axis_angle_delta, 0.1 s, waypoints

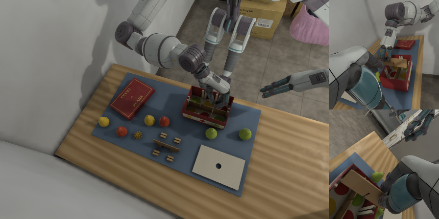R 521 194 184, 29 12 -95, -20 98 6, 0, tips 22 48 152, 30 65 154, 6 67 153. L 385 401 275, -9 -33 -94, -72 67 -17, 119, tips 21 14 152, 30 -130 154, 6 -130 154. Base. Camera 930 300 965, -30 -34 -89, -55 83 -13

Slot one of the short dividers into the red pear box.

right position: 0.0 0.0 0.0; thumb: 0.3 1.9 -0.7; index: -0.1 -1.3 -0.6; middle: 0.0 -0.6 -0.3
left position: 0.0 0.0 0.0; rotation: -0.74 0.65 0.17 0.3; thumb: 0.0 0.0 0.0; index: 0.0 0.0 0.0; middle: 0.0 0.0 0.0
base: 0.0 -0.1 0.0
